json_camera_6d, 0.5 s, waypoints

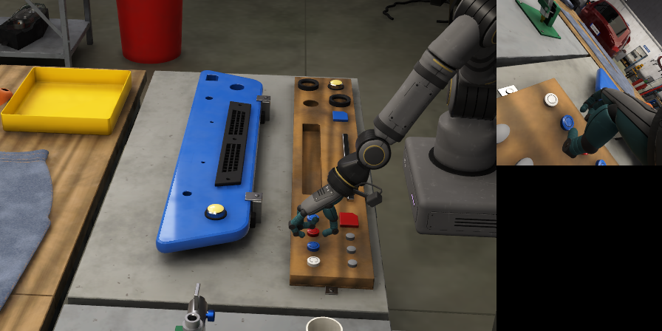R 129 142 1639, -2 87 50, -99 4 -11, 21, tips 13 16 90, 14 63 91, 5 37 63. Base. Camera 969, 2 -86 -50
{"arm": {"position": [0.129, 0.142, 1.639], "rotation": [0.114, 0.500, -0.859, -0.993, 0.041, -0.108], "gripper": 0.021, "thumb": [0.013, 0.016, 0.090], "index": [0.014, 0.063, 0.091], "middle": [0.005, 0.037, 0.063]}, "base": [0.000, 0.000, 0.000]}

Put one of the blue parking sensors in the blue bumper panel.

{"arm": {"position": [0.129, 0.164, 1.649], "rotation": [0.114, 0.500, -0.859, -0.993, 0.041, -0.108], "gripper": 0.021, "thumb": [0.013, 0.016, 0.090], "index": [0.013, 0.062, 0.092], "middle": [0.005, 0.037, 0.063]}, "base": [0.000, 0.000, 0.000]}
